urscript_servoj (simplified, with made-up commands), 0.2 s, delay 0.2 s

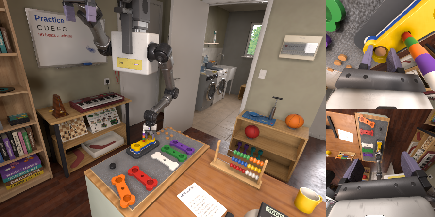R joints 124 -20 -109 20 -51 110 -138, 569 100 818, 0 0 -100, 0 -100 0, 94. L joints -35 4 -7 113 -1 -78 27, 159 213 81, 0 0 -100, 33 -94 0, 37. Torso joints 718. Base. Camera 1116 670 763, -86 -33 -39, -38 92 6
right: servoj([2.1669, -0.3423, -1.8940, 0.3527, -0.8816, 1.9210, -2.4148])
right: rq_move(0)
left: servoj([-0.6137, 0.0631, -0.1156, 1.9772, -0.0199, -1.3612, 0.4749])
left: rq_move(155)
set_torso([0.718])
set_base([0.000, 0.000, 0.0000])

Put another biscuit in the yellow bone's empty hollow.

right: servoj([2.1673, -0.3411, -1.8935, 0.3561, -0.8809, 1.9199, -2.4128])
left: servoj([-0.7246, 0.0977, -0.0847, 2.0685, 0.0123, -1.3395, 0.4653])
set_base([0.000, 0.000, -0.0002])
